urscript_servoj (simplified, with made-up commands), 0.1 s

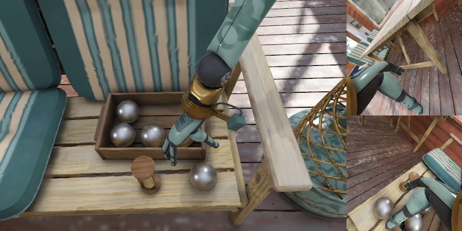R joints 126 15 -3 87 -13 -14 32, 475 -248 495, -14 30 -94, 83 -48 -28, 81, tips 13 -10 103, 18 89 104, 3 90 105. L joints 141 11 -18 86 39 -23 -52, 498 295 607, 0 0 -100, -100 0 0, 81, tips 13 10 103, 18 -89 104, 3 -89 105. Torso joints 292. Camera 633 -100 948, -35 -45 -82, -73 68 -7
right: servoj([2.1990, 0.2573, -0.0508, 1.5269, -0.2283, -0.2528, 0.5533])
right: rq_move(0)
right: set_thumb([0.013, -0.010, 0.103])
right: set_index([0.018, 0.089, 0.104])
right: set_middle([0.003, 0.090, 0.105])
left: servoj([2.4683, 0.1957, -0.3120, 1.4996, 0.6863, -0.4083, -0.9112])
left: rq_move(0)
left: set_thumb([0.013, 0.010, 0.103])
left: set_index([0.018, -0.089, 0.104])
left: set_middle([0.003, -0.089, 0.105])
set_torso([0.292])

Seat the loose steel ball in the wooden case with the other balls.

right: servoj([2.2165, 0.2561, -0.0513, 1.5303, -0.2305, -0.2671, 0.5562])
left: servoj([2.4787, 0.1850, -0.3220, 1.4944, 0.6810, -0.4269, -0.8972])
set_torso([0.266])
